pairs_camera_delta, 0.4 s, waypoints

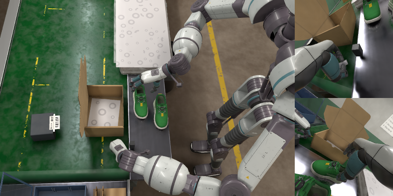R -23 -46 1595, -34 50 79, -93 -10 -34, 87, tips 21 4 153, 30 112 155, 6 112 154. L -144 292 1540, -9 52 85, 57 73 -38, 3, tips 24 -41 132, 27 -74 133, 9 -55 79. Base. Camera 1480, 8 -51 -85

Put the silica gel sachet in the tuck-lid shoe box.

R: position x=+0 y=+0 z=+0 grip=+1 thumb thumb_x=+0 thumb_y=-1 thumb_z=+0 index index_x=+0 index_y=+0 index_z=+0 middle middle_x=+0 middle_y=+0 middle_z=+0 | L: position x=+4 y=-23 z=-38 rotation rx=-0.1 ry=+0.0 rz=+0.0 grip=-3 thumb thumb_x=+0 thumb_y=-5 thumb_z=-1 index index_x=+0 index_y=+4 index_z=+0 middle middle_x=+0 middle_y=+0 middle_z=+0
